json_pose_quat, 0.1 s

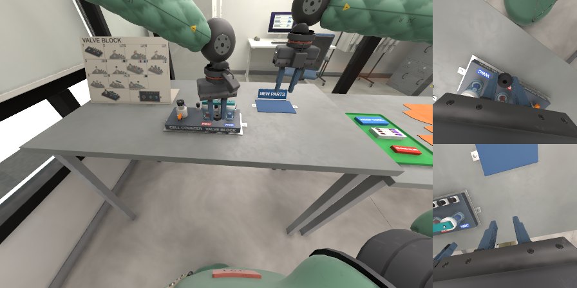R 583 -331 1023, 0 0 -100, -25 -97 0, 34. L 553 -92 957, 0 0 -100, -7 100 0, 28. Camera 140 -18 1228, 71 -12 -69, -17 -99 0
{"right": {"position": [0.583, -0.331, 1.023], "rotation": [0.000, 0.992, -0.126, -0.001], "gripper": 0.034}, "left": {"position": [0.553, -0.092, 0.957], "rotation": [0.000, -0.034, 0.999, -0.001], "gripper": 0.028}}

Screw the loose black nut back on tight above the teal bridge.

{"right": {"position": [0.583, -0.330, 1.023]}, "left": {"position": [0.573, -0.096, 0.979], "rotation": [0.000, -0.181, 0.983, 0.000], "gripper": 0.020}}
